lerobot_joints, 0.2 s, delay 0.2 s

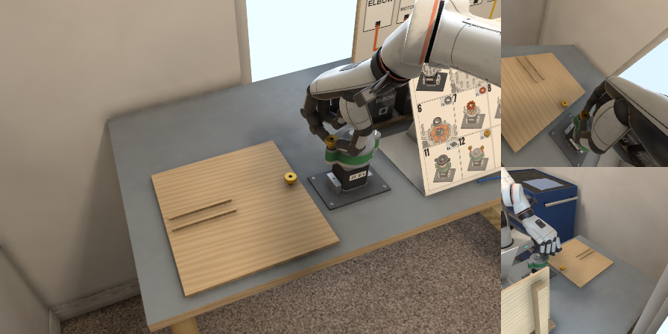R joints 22 -6 111 11 52 -57, 567 -112 119, 0 0 -100, 99 14 0, 6, tips 24 47 153, 26 86 154, 9 62 100, -14 57 89, -30 56 80. Torso joints 300. Camera 107 315 635, 65 -35 -67, -53 -85 -7
{"j1.pos": 21.9, "j2.pos": -6.3, "j3.pos": 110.9, "j4.pos": 11.2, "j5.pos": 52.5, "j6.pos": -56.7, "grip.pos": 4, "thumb_x.pos": 23.6, "thumb_y.pos": 46.6, "thumb_z.pos": 153.0, "index_x.pos": 25.6, "index_y.pos": 85.5, "index_z.pos": 154.2, "middle_x.pos": 8.8, "middle_y.pos": 62.0, "middle_z.pos": 99.9, "ring_x.pos": -13.7, "ring_y.pos": 56.7, "ring_z.pos": 89.5, "little_x.pos": -29.8, "little_y.pos": 56.0, "little_z.pos": 80.5, "t1.pos": 300.2}

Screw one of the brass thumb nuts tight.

{"j1.pos": 14.7, "j2.pos": -10.5, "j3.pos": 114.8, "j4.pos": -11.5, "j5.pos": 44.2, "j6.pos": -12.2, "grip.pos": 0, "thumb_x.pos": 26.5, "thumb_y.pos": 58.7, "thumb_z.pos": 148.7, "index_x.pos": 27.3, "index_y.pos": 75.6, "index_z.pos": 150.2, "middle_x.pos": 8.9, "middle_y.pos": 62.0, "middle_z.pos": 93.3, "ring_x.pos": -13.6, "ring_y.pos": 57.7, "ring_z.pos": 82.7, "little_x.pos": -29.6, "little_y.pos": 57.7, "little_z.pos": 74.9, "t1.pos": 300.3}
